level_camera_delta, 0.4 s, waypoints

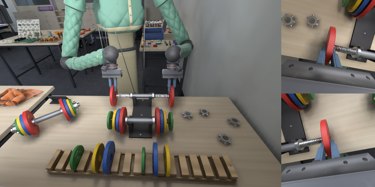R -182 449 662, -2 94 -34, -100 0 6, 16. L 169 451 639, -2 94 -34, -100 0 5, 16. Base. Camera 1365, -2 59 80, 100 3 0

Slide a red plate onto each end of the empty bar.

R515496500499500500484 L487496501499500500484 B500500500
